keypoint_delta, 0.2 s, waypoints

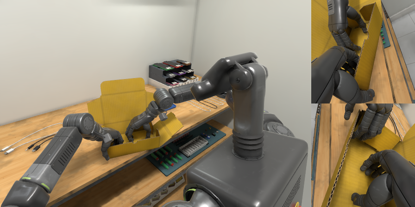R -60 547 673, 0 100 0, -99 0 -16, 50, tips 15 15 124, 21 81 125, 4 78 125, -13 79 122, -27 81 109. L -156 529 569, 2 100 2, -55 3 -84, 47, tips 15 -16 124, 21 -78 125, 4 -78 125, -12 -81 122, -28 -84 109. Base. Camera 1384, 1 47 88, 100 -3 0

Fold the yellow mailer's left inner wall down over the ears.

R498514500515497502501501500t501499500i500507501m500504502r500500500l500499500 L498501500497499494502500502t500503500i500498500m500498500r500497499l500501500 B500500500
